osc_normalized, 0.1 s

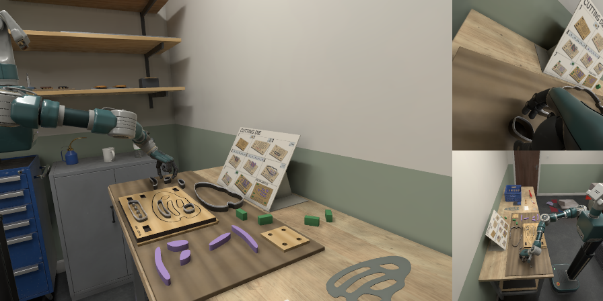R 608 94 45, 0 -1 -100, 87 -49 0, 44, tips 15 17 124, 24 76 126, 7 76 126, -10 40 66, -21 39 60. Base. Camera 252 -1223 416, 46 87 -19, 88 -47 -5

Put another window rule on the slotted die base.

[-0.001, -0.003, -0.019, 0.000, 0.000, 0.000, 0.30, 0.000, 0.000, 0.000, 0.000, 0.000, 0.000, 0.000, 0.000, 0.000, 0.000, 0.000, 0.000, 0.000, 0.000, 0.000, 0.000, 0.000, 0.000]
